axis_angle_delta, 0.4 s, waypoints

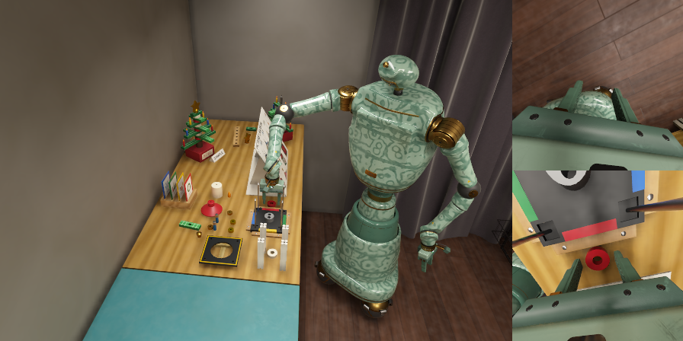R 507 -303 803, 0 1 -100, 63 -77 -1, 59. L 24 339 496, -5 19 -98, 100 2 -5, 54. Base. Camera 1536 673 1954, -57 -60 -56, -73 69 0

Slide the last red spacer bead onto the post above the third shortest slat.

right position: 0.0 0.0 -0.8; rotation: -0.16 -0.98 0.09 0.1
base: 0.0 0.0 0.0
